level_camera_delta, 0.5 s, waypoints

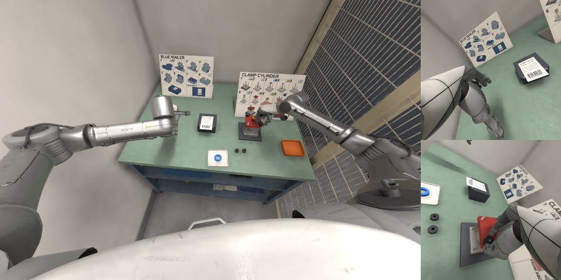R 298 617 563, 1 100 0, -76 1 65, 10, tips 16 32 134, 16 69 135, 7 47 70, -11 45 62. L -173 547 495, 0 100 0, 16 0 -99, 104, tips 9 10 133, 25 -112 135, 6 -113 135, -11 -113 131. Base. Camera 756, 0 81 58, 100 0 0

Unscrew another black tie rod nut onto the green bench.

R501500502500482501505t500497500i500505500m500500501r500500501 L500500500500500500500 B500500500
